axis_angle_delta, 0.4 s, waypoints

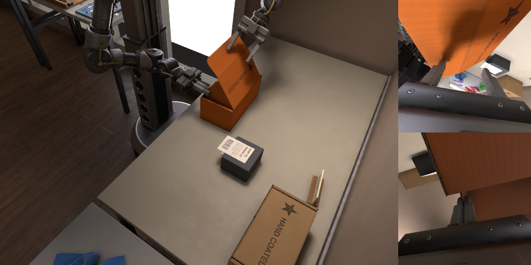R 413 -235 150, 99 -6 -8, 6 100 4, 2. L 465 -103 273, -19 -62 -76, 97 2 -26, 76. Base. Camera 840 -955 884, -35 54 -76, 83 55 1

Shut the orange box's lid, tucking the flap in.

right position: 0.2 0.0 0.0; rotation: -0.41 0.84 -0.34 0.4; gripper: 0.5
left position: -1.3 0.1 -4.5; rotation: 0.21 0.85 -0.49 0.5
base: 0.0 0.0 0.0
